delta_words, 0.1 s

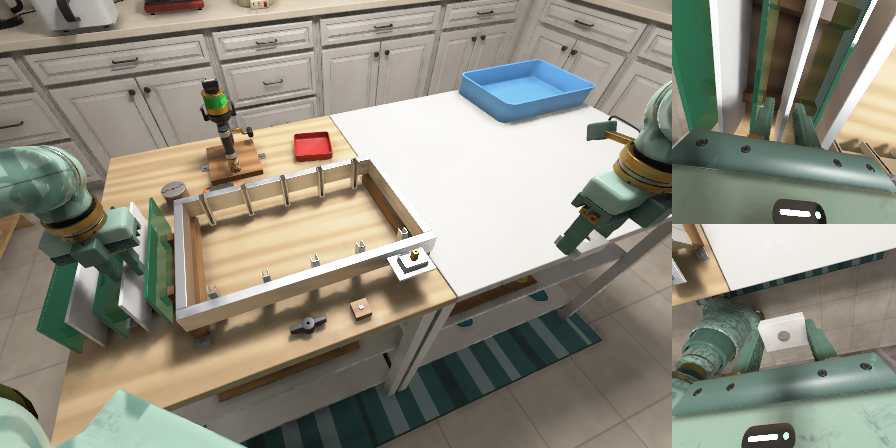R 369 361 291, 0 100 1, 94 -1 35, 55. L -371 448 297, 0 100 1, 94 0 35, 27. Base. Camera 543, -1 74 67, 100 1 0

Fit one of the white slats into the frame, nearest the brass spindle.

R right 0 tipaway 0 close 10 L down 1 away 1
